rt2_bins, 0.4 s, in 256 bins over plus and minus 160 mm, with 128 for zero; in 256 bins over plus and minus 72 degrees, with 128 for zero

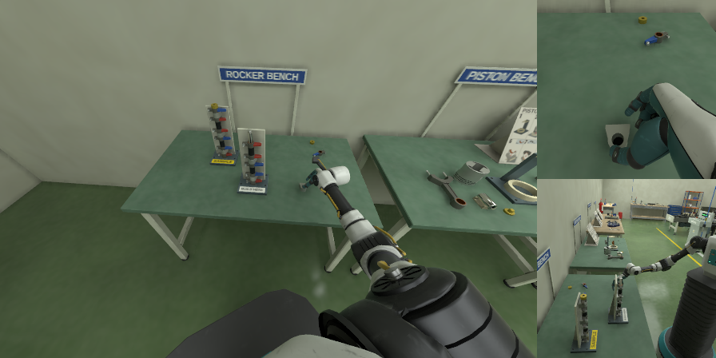R 548 -496 45, 34 44 -83, 64 -75 -13, 32, tips 15 14 124, 15 79 125, 7 44 74, -10 40 66, -21 39 59. Base. Head -26 44. Camera 85 -42 702, 62 -32 -72, -44 -90 1

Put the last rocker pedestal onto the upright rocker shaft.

0 127 134 134 124 127 84 171 128 128 128 128 128 128 128 128 128 128 128 128 128 128 128 128 128 128 128 128
